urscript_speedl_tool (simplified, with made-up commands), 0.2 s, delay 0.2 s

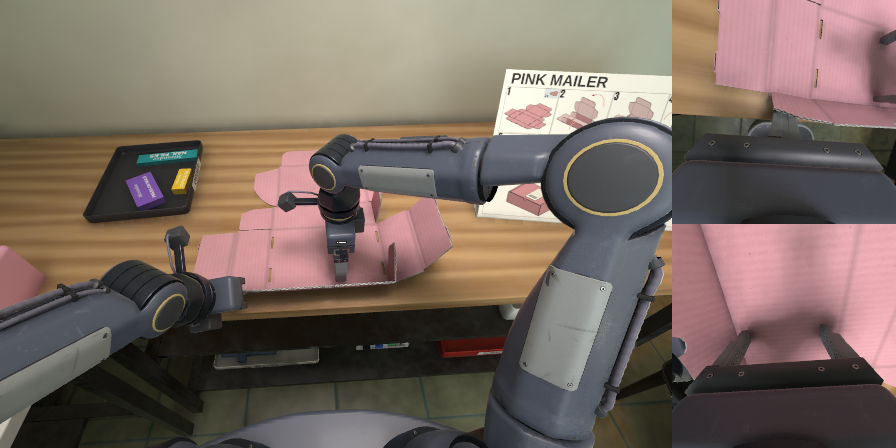R 5 526 386, 0 100 0, -8 0 100, 100. L -179 514 277, 14 87 47, 98 -20 8, 0. Base. Camera 541, 0 75 66, 100 0 0

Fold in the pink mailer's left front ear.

right: speedl(in_tool([0.001, 0.002, 0.001, 0.00, 0.00, 0.00]), a=5)
right: rq_move(23)
left: speedl(in_tool([0.096, 0.075, 0.010, -0.36, -0.56, -0.11]), a=5)
left: rq_move(255)
set_base([0.000, 0.000, 0.00])
